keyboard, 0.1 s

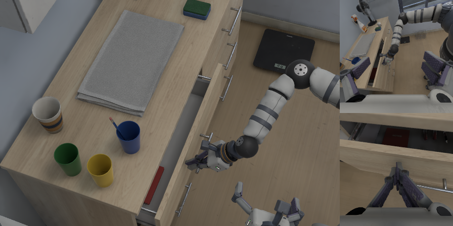R 27 1424 715, -69 72 10, 18 3 98, 0. L 187 1049 449, 13 48 87, 93 25 -28, 120. Camera 1570, -3 84 54, 100 3 0

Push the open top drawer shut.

R> a14 w5 j1
